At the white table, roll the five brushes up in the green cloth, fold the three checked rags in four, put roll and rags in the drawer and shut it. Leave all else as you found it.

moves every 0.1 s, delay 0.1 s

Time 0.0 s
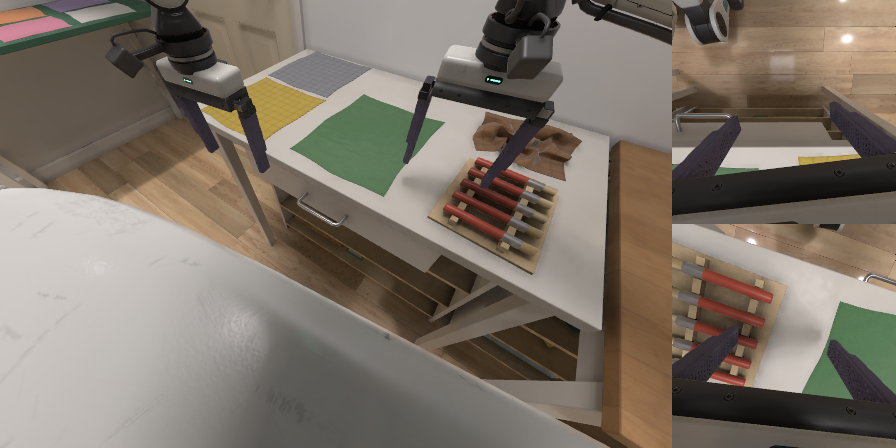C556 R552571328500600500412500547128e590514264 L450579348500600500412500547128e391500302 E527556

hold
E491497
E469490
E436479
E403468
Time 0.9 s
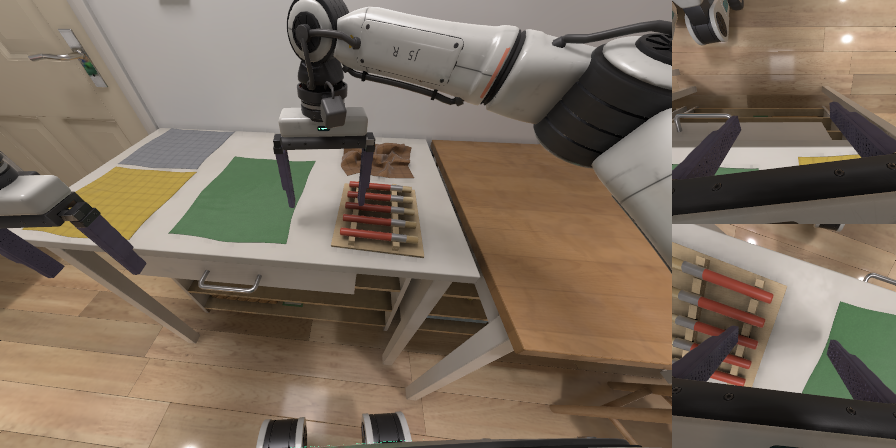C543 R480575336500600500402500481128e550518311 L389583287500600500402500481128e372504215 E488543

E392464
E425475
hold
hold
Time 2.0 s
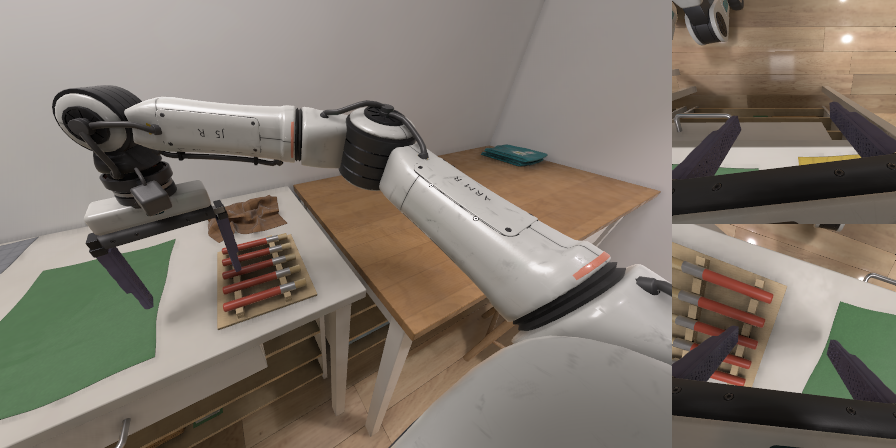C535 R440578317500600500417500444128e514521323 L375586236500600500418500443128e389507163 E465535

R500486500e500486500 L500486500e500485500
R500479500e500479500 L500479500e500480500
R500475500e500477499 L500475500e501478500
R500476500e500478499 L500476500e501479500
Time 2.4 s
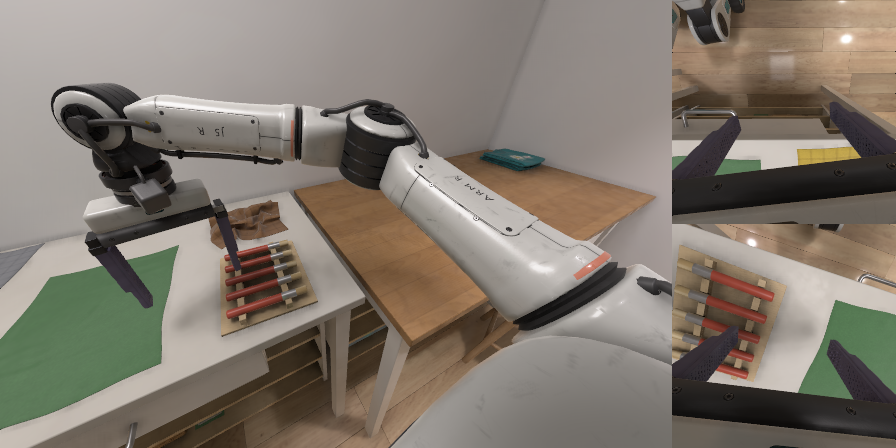C535 R440577318500600500417500444128e514522323 L375585236500600500418500443128e389508163 E465535

R500479500e500480500 L500479500e500480500
R500480500e500480500 L500480500e500480500
R500481500e500481500 L500481500e500480500
R500482500e500482500 L500482500e500481500
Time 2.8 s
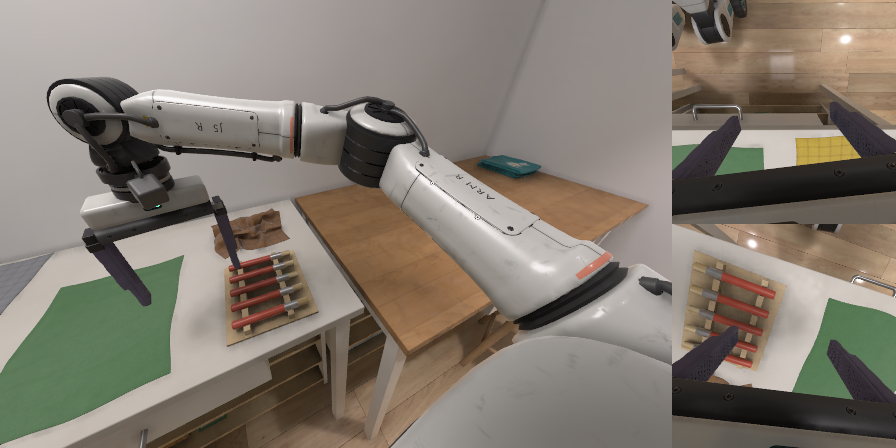C535 R440576317500600500417500444128e514521322 L375584236500600500418500443128e389508163 E465535

R500482500e500482500 L500483500e500482500
R500482500e500482500 L500483500e500482500
R500483500e500482500 L500483500e499482500
R500487500e500484501 L500487500e498483500
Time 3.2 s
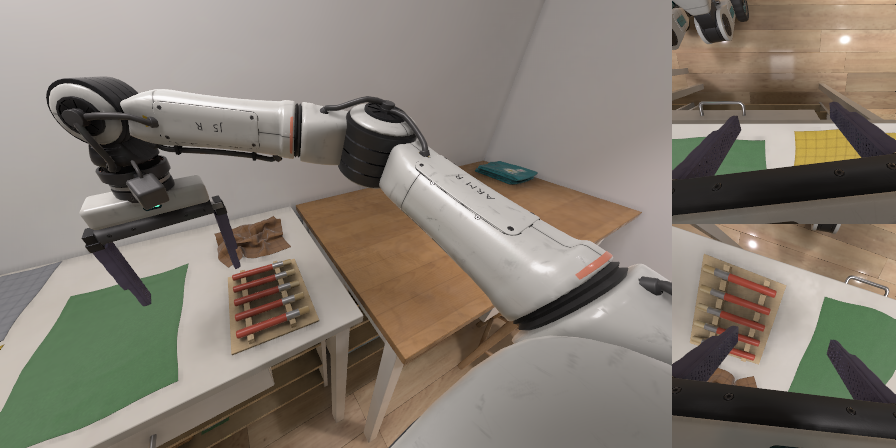C535 R440576317500600500417500444128e514521322 L375584236500600500418500443128e389508163 E465535

Re500491501 L500494500e499490500
hold
L500500500
hold
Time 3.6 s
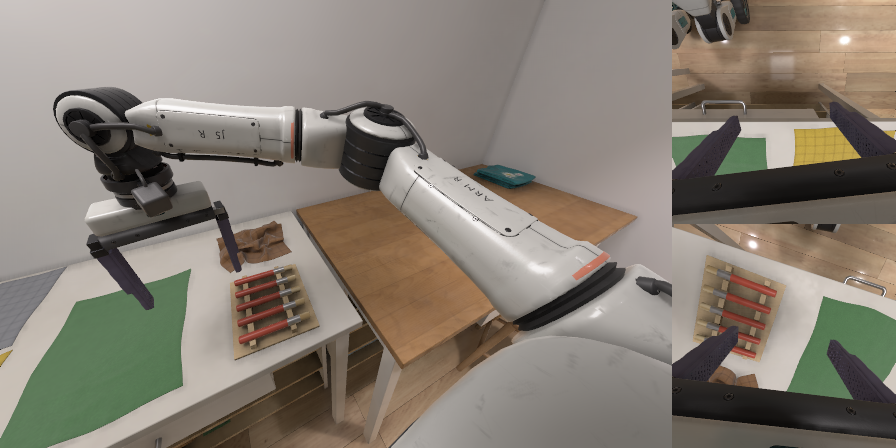C535 R440579317500600500417500443128e514521323 L375586236500600500418500443128e388507163 E465535

hold
E501500
E511500
E530500
E556500
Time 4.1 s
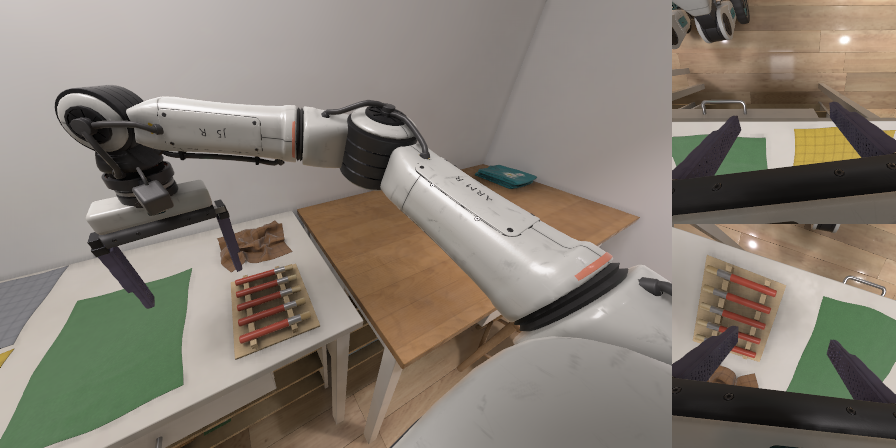C535 R441578318500600500417500444128e515521322 L376586238500600500417500444128e388507165 E466535

E584500
E610500
E632500
E650500
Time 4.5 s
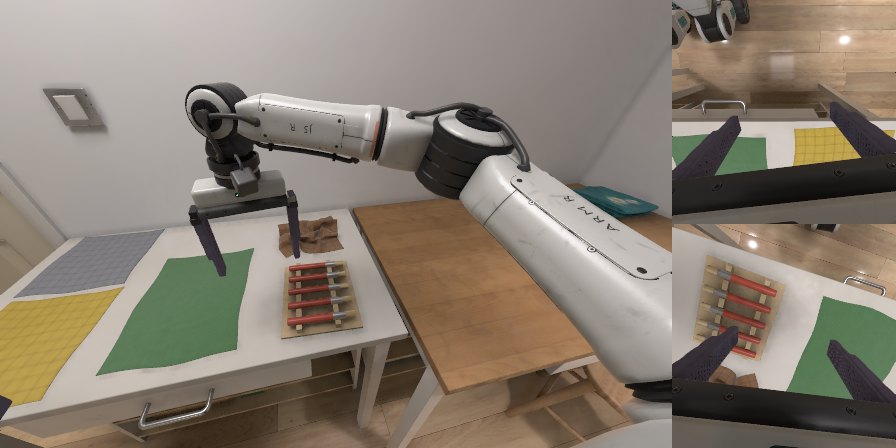C535 R472578332500600500404500473128e544521313 L385586276500600500404500473128e374507203 E484535

E662500
E669500
E669500
E663500
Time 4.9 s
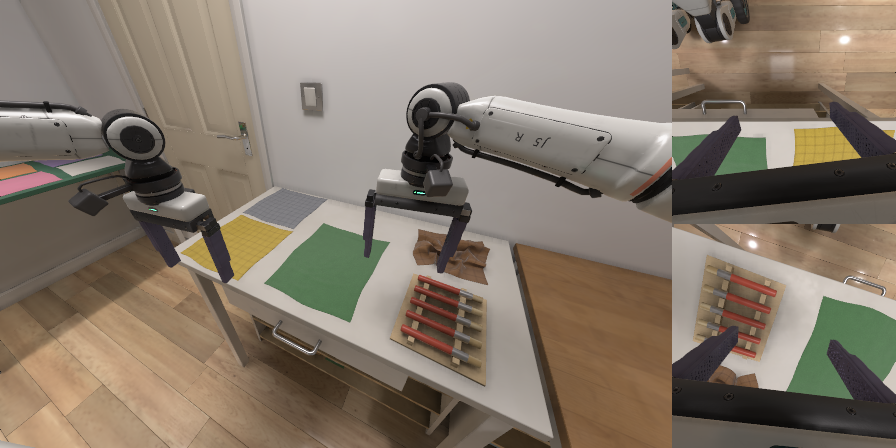C535 R544578327500600500408500540128e588521267 L441586339500600500408500540128e386507289 E523535

E650500
E633500
E611500
E584500
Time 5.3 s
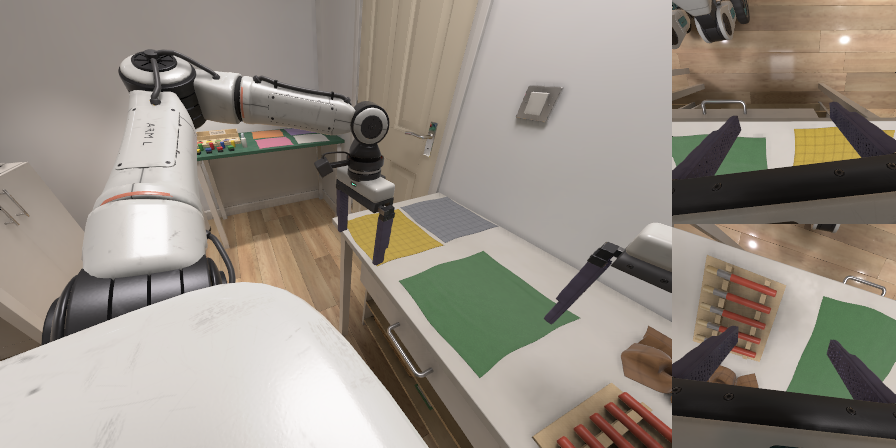C535 R597578278500600500454500589128e592521203 L524586352500600500454500589128e450507348 E562535

E555500
hold
hold
hold
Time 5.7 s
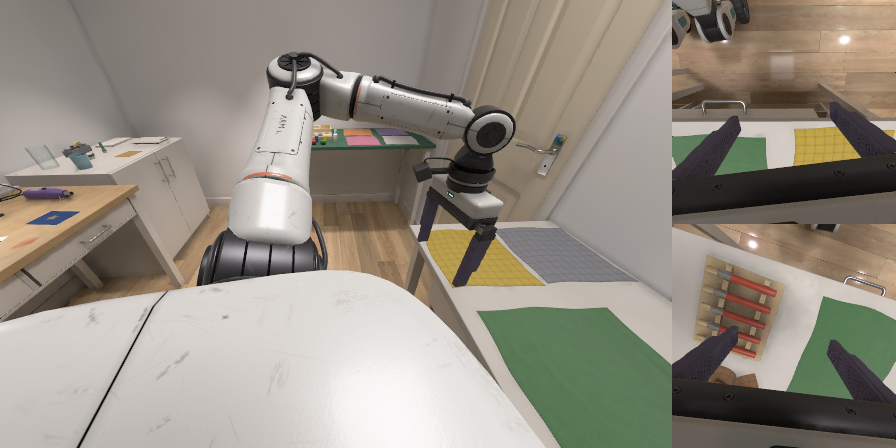C535 R607578247500600500482500598128e581521177 L559586339500600500482500598128e487507357 E579535

hold
hold
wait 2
B500500502
B500500507
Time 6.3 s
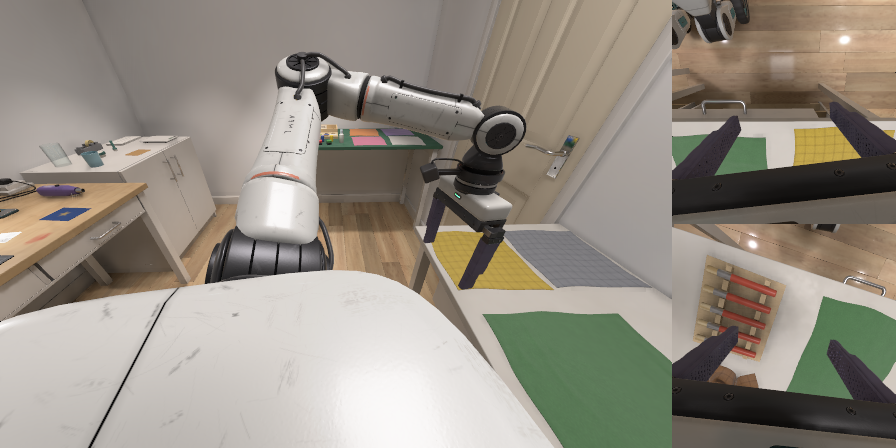C535 R607578246500600500484500599128e580521176 L561586338500600500484500599128e489507357 E580535

B501500515
B501500524
R500500501 B501500531
L499500501 B501500538
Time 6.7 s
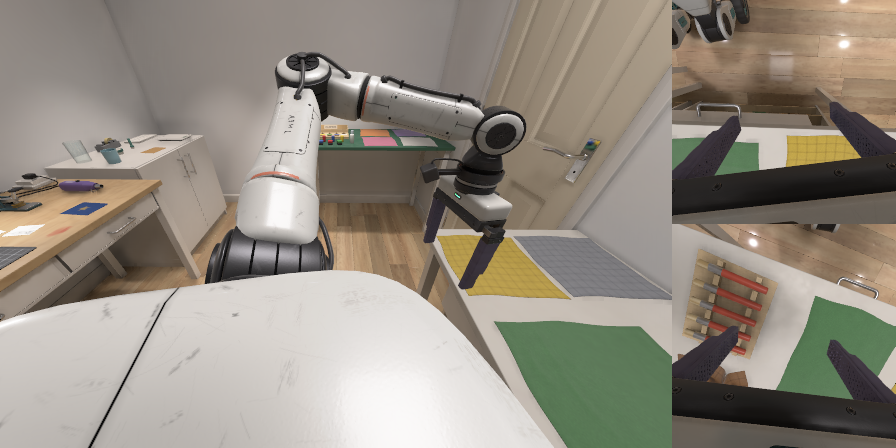C535 R607578246500600500484500599128e579521175 L561586338500600500484500599128e491507357 E580535

B502500546
R500500501 L499500500 B502500553
B502500558
B502500563
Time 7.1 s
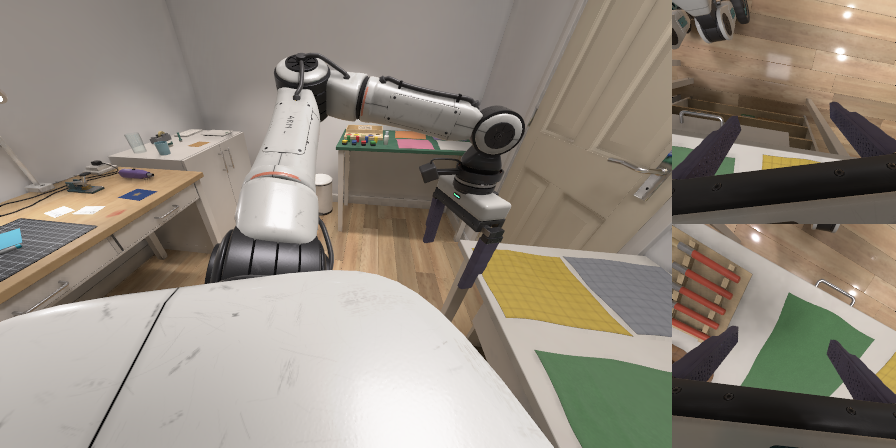C535 R607578246500600500484500599128e579521174 L561586338500600500484500599128e492507357 E580535

B502500568
B502500572
L499500501 B503501576
B503501579
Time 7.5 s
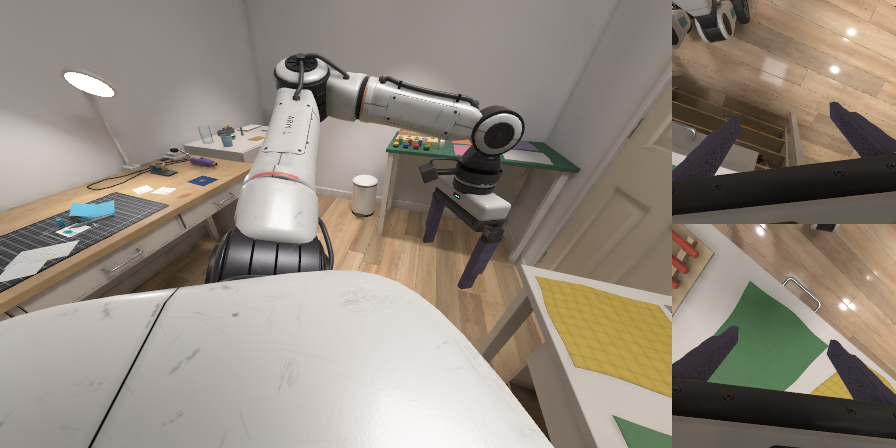C535 R607578246500600500484500599128e580521177 L560586339500600500484500599128e489508358 E580535

R500500501 B503500580
B503500581
B503500581
B502500581
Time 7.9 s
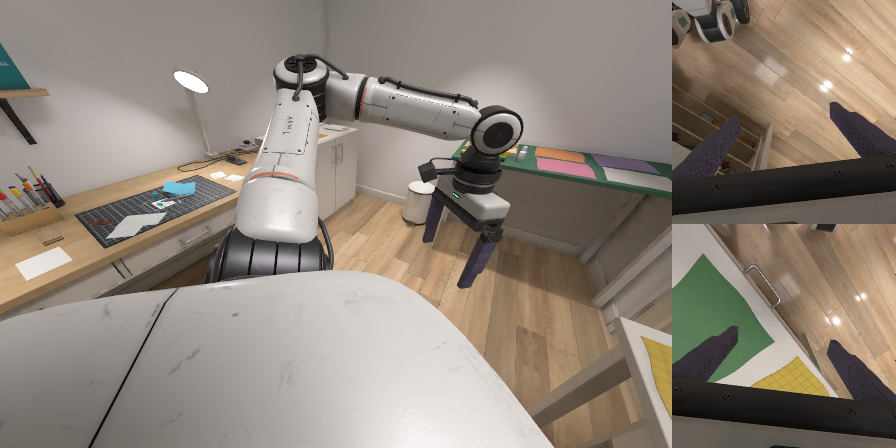C535 R607578246500600500484500599128e578521174 L560586339500600500484500599128e492508358 E580535

B502500580
B503500577
B503500574
B502500570
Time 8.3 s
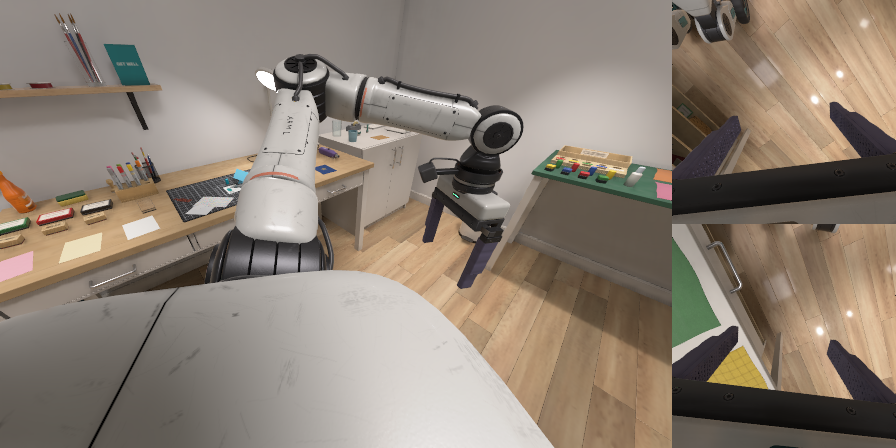C535 R607578246500600500484500599128e579521174 L560586339500600500484500599128e492508357 E580535

B502500566
B502500561
B502500556
R500500499 L501500499 B502501549
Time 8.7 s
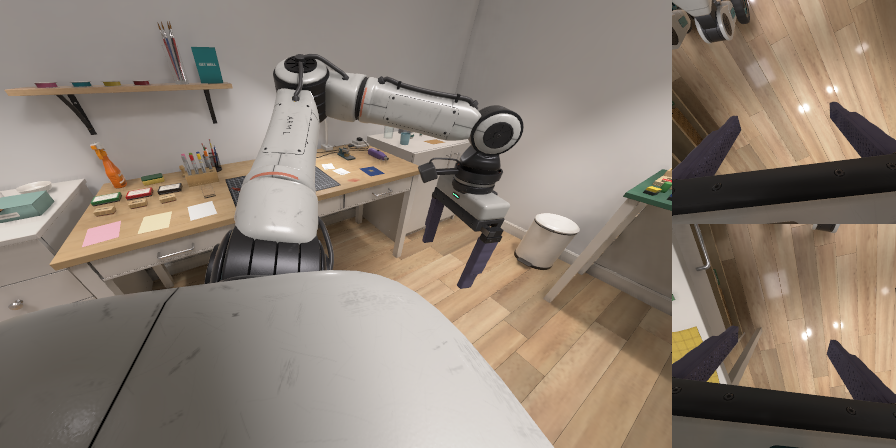C535 R607578246500600500484500599128e579521175 L560586339500600500484500599128e491508358 E580535

B502501542
B501500535
B501499528
B501500520
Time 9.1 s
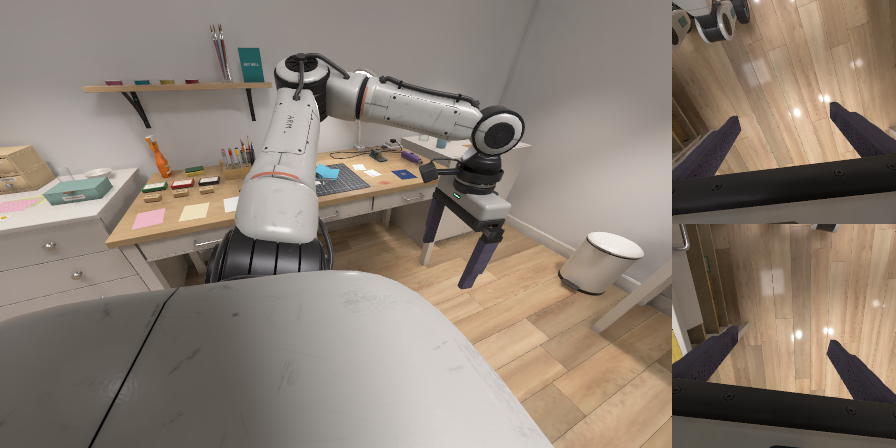C535 R607578246500600500484500599128e580520175 L561586338500600500484500599128e490507357 E580535

L501500500 B500500512
R501500499 B501500505
B508500500
L501500499 B521500499
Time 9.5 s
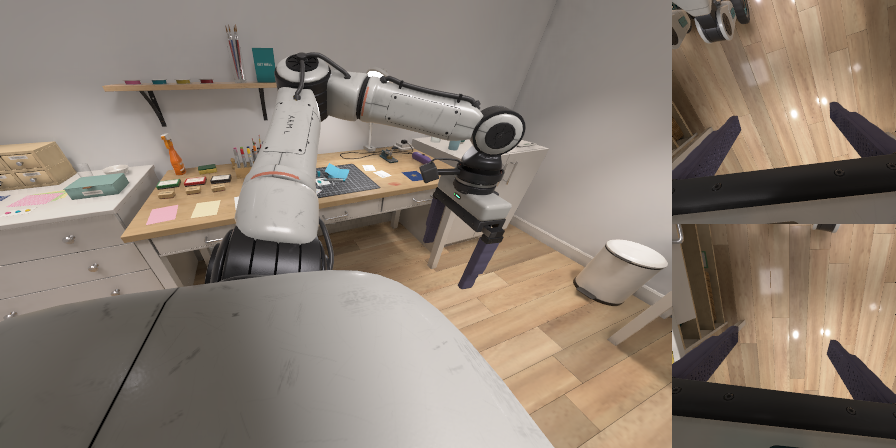C535 R607578246500600500484500599128e580521176 L561586338500600500484500599128e489507357 E580535

L502501500 B535500500
B546500500
B554500499
B559500499
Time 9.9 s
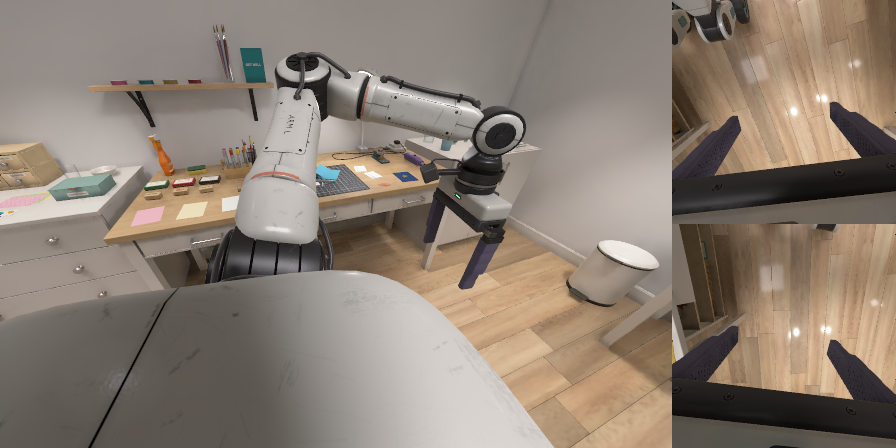C535 R607578246500600500484500599128e577520176 L561586338500600500484500599128e486507357 E580535

B560500500
B558500500
R499500500 B552500500
B544500500
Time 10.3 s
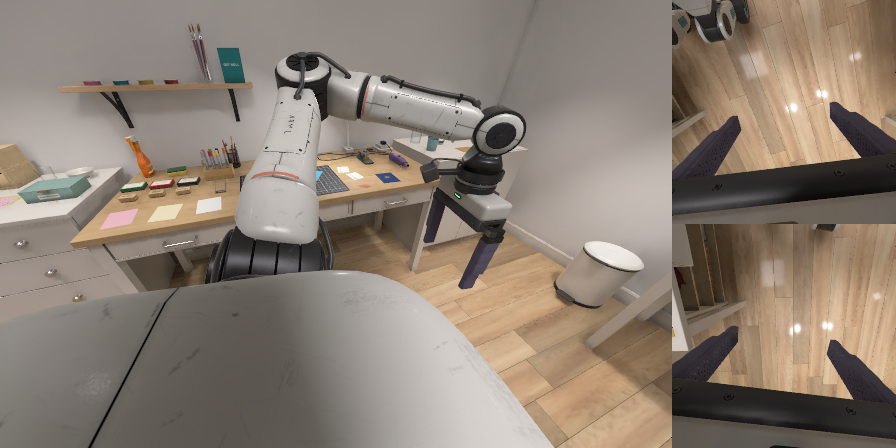C535 R607578246500600500484500599128e577520176 L561586338500600500484500599128e486507357 E580535

B532500500
B519500500
B506500499
B500500495
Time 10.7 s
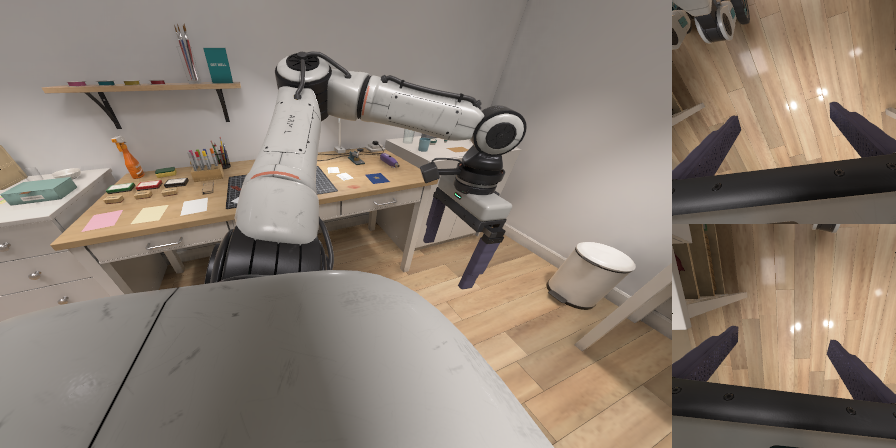C535 R607578246500600500484500599128e580521176 L561586338500600500484500599128e489507357 E580535

B499500488
B500500480
B501500473
R500500499 L501500499 B501500466
